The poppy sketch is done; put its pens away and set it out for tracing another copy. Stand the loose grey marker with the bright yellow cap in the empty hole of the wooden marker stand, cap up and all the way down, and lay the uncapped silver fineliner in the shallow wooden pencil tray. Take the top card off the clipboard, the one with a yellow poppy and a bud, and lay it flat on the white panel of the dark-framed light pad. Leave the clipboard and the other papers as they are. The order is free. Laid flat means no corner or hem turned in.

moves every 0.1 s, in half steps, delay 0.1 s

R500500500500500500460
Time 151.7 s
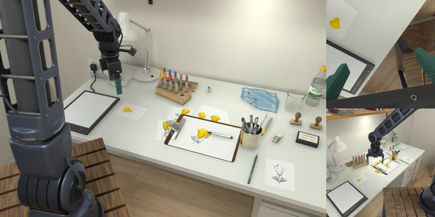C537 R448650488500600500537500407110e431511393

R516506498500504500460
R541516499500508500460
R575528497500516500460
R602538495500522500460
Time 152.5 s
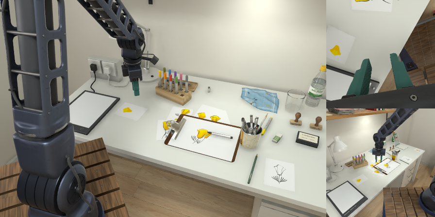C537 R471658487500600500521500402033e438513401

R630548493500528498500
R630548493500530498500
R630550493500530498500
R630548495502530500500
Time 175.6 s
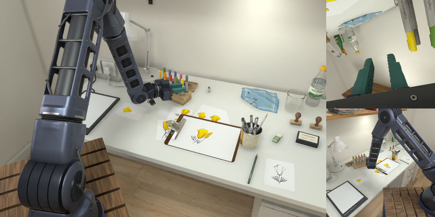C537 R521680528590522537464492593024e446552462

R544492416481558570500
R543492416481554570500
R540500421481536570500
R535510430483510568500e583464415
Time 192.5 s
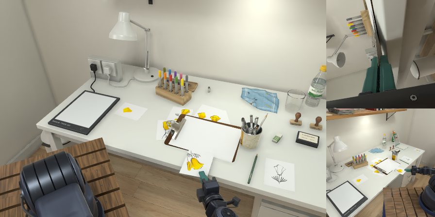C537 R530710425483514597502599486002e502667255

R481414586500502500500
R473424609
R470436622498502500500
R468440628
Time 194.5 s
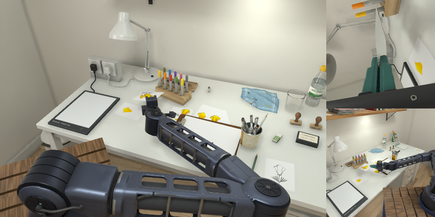C537 R477686516486519597503598481002e560661356

R371500562498502500500e484532666
R365500555498502500500e474528666
R363500548496502501500e466526666
R360502542496502499500e458522666
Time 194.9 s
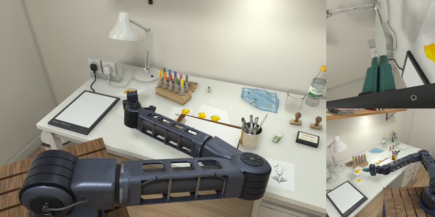C537 R456686527487521597503598480002e558665383

R360502532492502500500e449514665
R357504522489502498500e441504665
R357506510485502497500e434494663
R354510500481500496500e426486660
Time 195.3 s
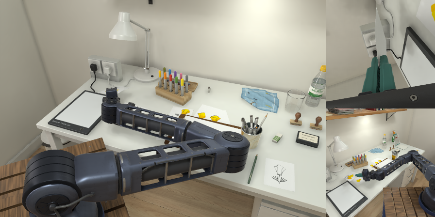C537 R433686532488525596503597475002e550668411

R355510492479500497500e417484658
R357512485477502497500e409484652
R371510484477502497500e410486637
R390510486479502499500e416488616
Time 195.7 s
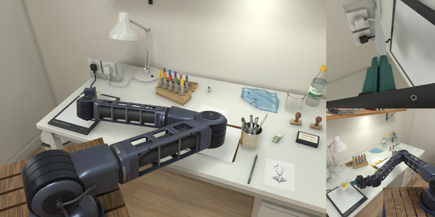C537 R409688531489537592504593464002e537666437

R426506490e441492575
R460504495494500499500e468496540
Re489500513
hold
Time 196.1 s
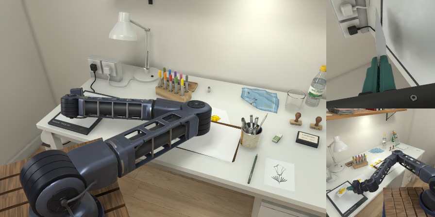C537 R397689529490543590505590457002e526665452

hold
R501518496496500499500
R500536492492500500500
R502552489489500498500e499520496
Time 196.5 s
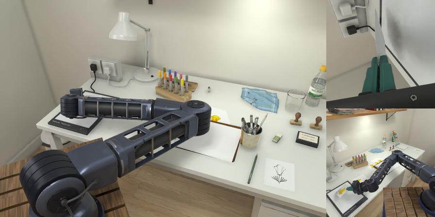C537 R397691529490544589505590456002e525665453

R501558487489500498500e501526494
R501558487487500499500e501526494
R501558485487500499500e499524494
R501554487487500499500
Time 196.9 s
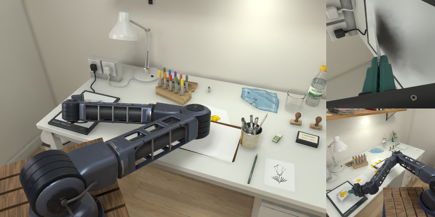C537 R397700527490550586506587451002e525669452

R502548489
R501532494494500499500
R501518496
hold
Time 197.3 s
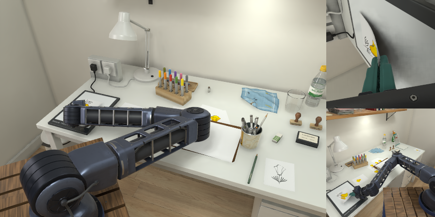C537 R397707525491554584506584447002e525672451

hold
hold
R500498500500500500516
hold
hold
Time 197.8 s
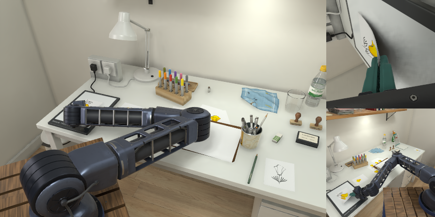C537 R397708525491554584506584446004e525672451

hold
R499500496
R501498479494500499500
R505492458487500499500e507488494
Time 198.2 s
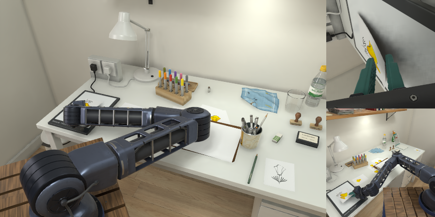C537 R397708525491554583506584446018e525672451

R505476452481500498500e508470500
R504458456475500498500e506450507
R504434472466500495500e499424521
R502422483464500496500e494414526
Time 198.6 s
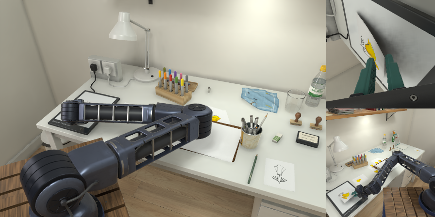C537 R398703518491563577507578437018e526668451

R500436492472500496500e493432522
R499464496
R500488500494500499500
hold
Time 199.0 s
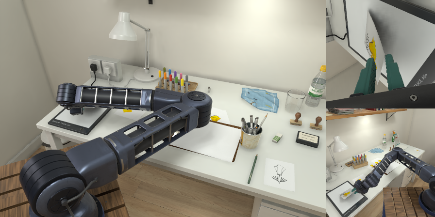C537 R398694516493574567508567427018e526656454

hold
hold
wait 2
R500472502494500499540
R499444504485500499540e493454514
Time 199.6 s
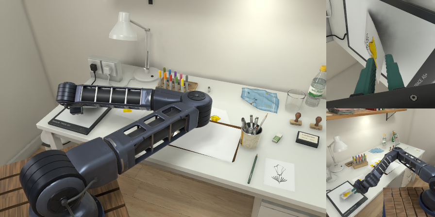C537 R398694516492574567508567426018e526656454

R499412506477500497540e486430520
R497402507473500498540e483424522
R497406507477500497540e482428520
R499424504481500498527e485444516
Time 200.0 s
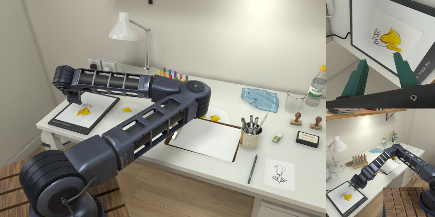C537 R398680517494582557509557419054e524647457

R498454502487500499500
R500476502
hold
hold
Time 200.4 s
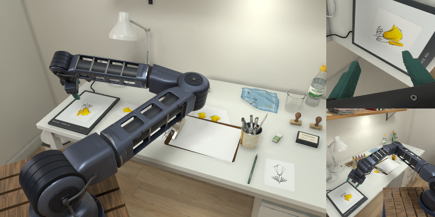C537 R398672518494586551509552415070e522639459

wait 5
R500502500
hold
hold
hold
hold
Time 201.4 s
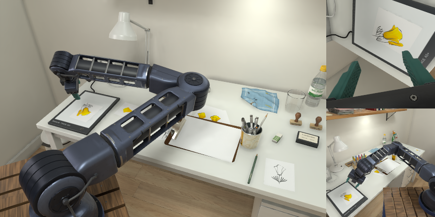C537 R398673518494586551509552415070e522639459

hold
hold
hold
hold
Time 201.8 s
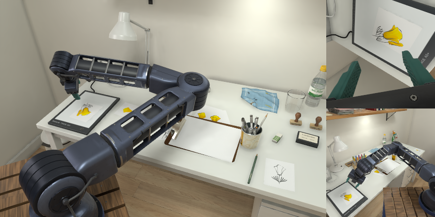C537 R398673518494586551509552415070e522639459

hold
hold
hold
hold
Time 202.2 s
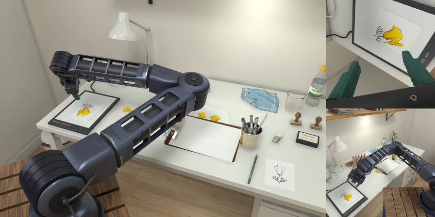C537 R398673518494586551509552415070e522639459

done
